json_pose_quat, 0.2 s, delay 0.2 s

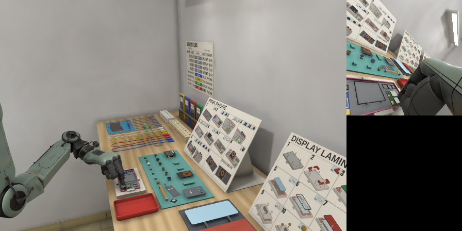R 372 254 42, 42 -21 -88, 79 -40 47, 0, tips 28 52 97, 23 57 149, 8 53 89, -13 48 80. Camera 619 -723 603, -3 96 -29, 100 1 -5
{"arm": {"position": [0.372, 0.254, 0.042], "rotation": [0.205, 0.827, 0.508, 0.127], "gripper": 0.000, "thumb": [0.028, 0.052, 0.097], "index": [0.023, 0.057, 0.149], "middle": [0.008, 0.053, 0.089], "ring": [-0.013, 0.048, 0.080]}}

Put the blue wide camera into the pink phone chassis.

{"arm": {"position": [0.372, 0.254, 0.047], "rotation": [0.174, 0.834, 0.513, 0.106], "thumb": [0.028, 0.053, 0.097], "index": [0.023, 0.058, 0.149]}}
